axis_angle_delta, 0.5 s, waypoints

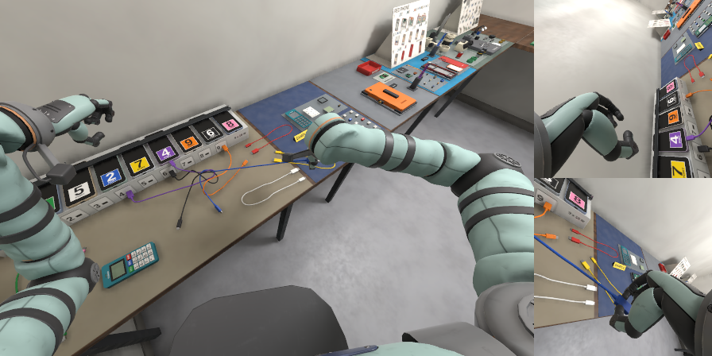R 479 -197 915, -3 -10 -99, 97 -25 0, 5, tips 15 27 90, 15 52 92, 6 38 53. L 499 258 1064, 48 7 -88, -81 42 -41, 12, tips 14 -22 90, 14 -57 92, 5 -36 62. Base. Head -9 46. Camera 154 -12 1329, 57 -10 -82, -15 -99 2

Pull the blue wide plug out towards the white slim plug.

right position: 0.2 -3.3 0.6; rotation: -0.82 0.20 -0.54 0.3; gripper: 0.0; thumb: 0.1 0.8 -0.4; index: 0.1 -0.7 -0.3; middle: 0.0 0.0 0.0
left position: 0.0 0.0 0.0; rotation: 0.75 0.22 0.62 0.1; gripper: 1.2; thumb: 0.0 0.0 0.0; index: 0.0 0.0 0.0; middle: 0.0 0.0 0.0
base: 0.0 0.0 0.0
